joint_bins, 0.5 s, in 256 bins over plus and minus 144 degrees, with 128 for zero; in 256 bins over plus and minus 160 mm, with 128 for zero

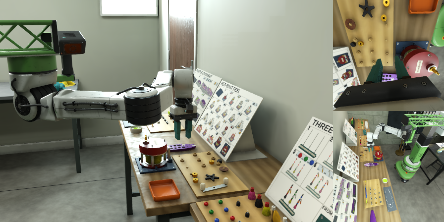R joints 47 92 -86 111 94 -93 -28, 844 9 131, -1 0 -100, -100 -3 1, 35. Torso joints 320. Base. Camera 372 -1070 564, 34 90 -27, 94 -35 -1

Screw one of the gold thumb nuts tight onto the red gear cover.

122 124 124 108 123 132 81 96 129 128 128 128
